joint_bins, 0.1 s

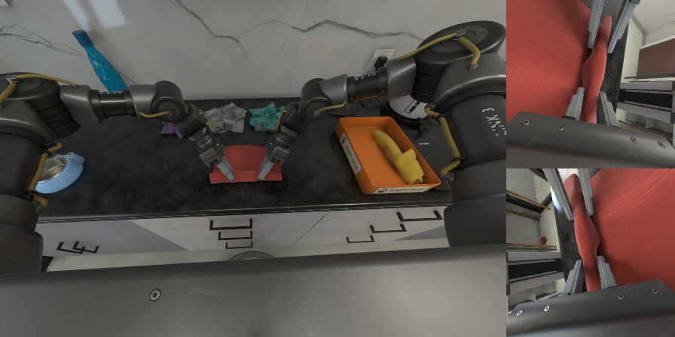R joints 100 22 -123 102 -31 35 97, 430 -49 28, -43 50 -75, 87 -1 -50, 26. L joints 90 26 -105 100 -51 32 88, 432 56 30, -44 -51 -74, -87 1 50, 26. Torso joints 686. Base. Head -3 56. Camera 121 -4 519, 56 -3 -83, -5 -100 0

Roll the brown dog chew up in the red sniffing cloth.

125 125 128 118 126 143 130 52 126 126 128 119 126 140 128 52 128 128 128 128 128 128
